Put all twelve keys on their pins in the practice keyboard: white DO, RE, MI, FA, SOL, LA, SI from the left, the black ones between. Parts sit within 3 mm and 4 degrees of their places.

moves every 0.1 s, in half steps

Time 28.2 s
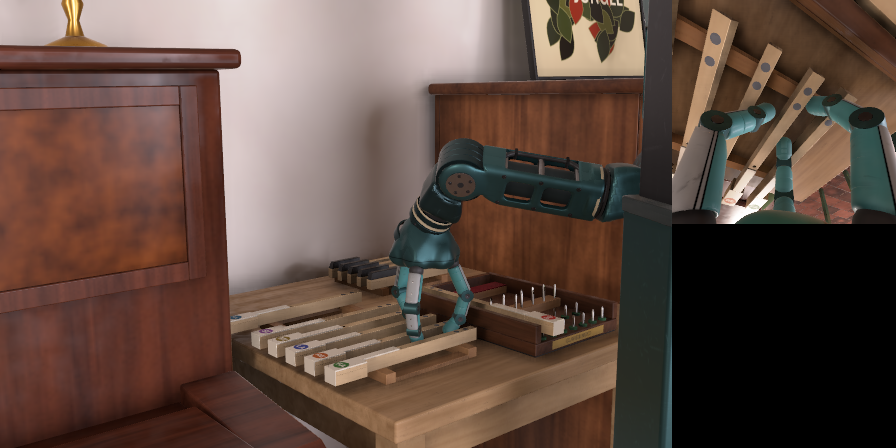C510 R529583513500600500560500420043t500480652i530517653m470517653e605528489

hold
Rt500505500i495497500m506497499
hold
Rt500505501i495497500m505497500
Rt500506500i497498500m503498500
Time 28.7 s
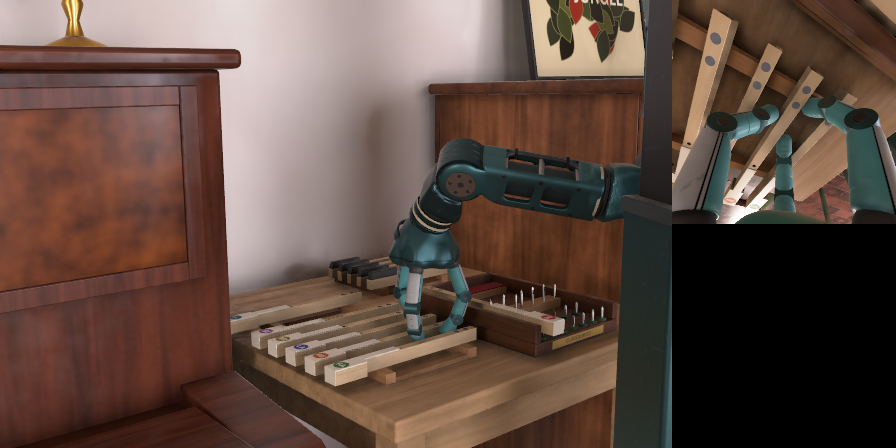C510 R529583513500600500560500420033t500485653i526515653m475515652e605528489

Rt500507499
Rt500509498
Rt500510497i498499500m503498500
Rt500511495
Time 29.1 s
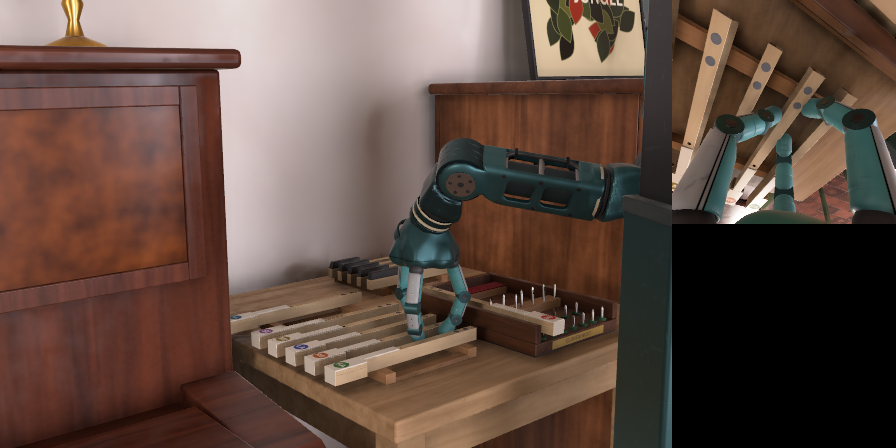C510 R529583513500600500560500420029t500489654i525514653m475514653e605528489

Rt500513494i496498499m505497499
Rt500514492i495497498m506496498
Rt500514492i494497498
hold
